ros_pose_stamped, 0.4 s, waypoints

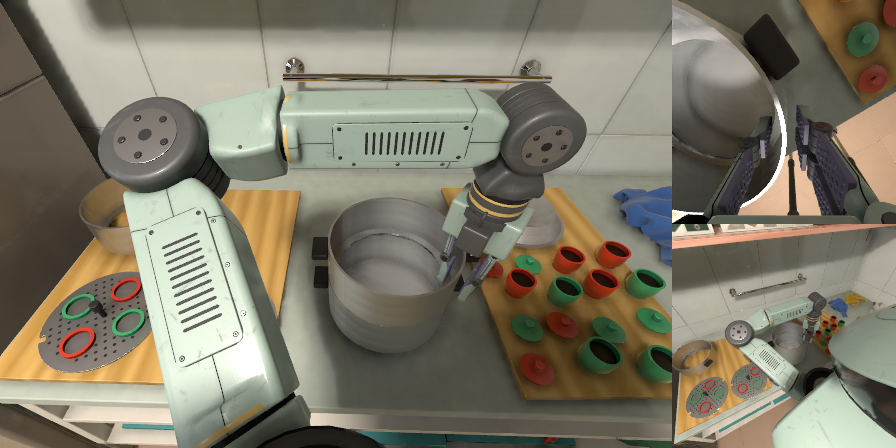R 510 -228 165, 2 3 -100, -72 -70 -4, 26. Base. Camera 238 -10 559, 72 -9 -69, -12 -99 0
pose: {position: {x: 0.5101, y: -0.2275, z: 0.1652}, orientation: {x: -0.921, y: 0.389, z: -0.002, w: 0.019}}
gripper: {position: 0.0260}
base: {forward: 0.0000, left: 0.0000, turn_left: 0.000}

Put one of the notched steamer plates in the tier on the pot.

pose: {position: {x: 0.5132, y: -0.2017, z: 0.2114}, orientation: {x: -0.921, y: 0.389, z: -0.002, w: 0.019}}
gripper: {position: 0.0360}
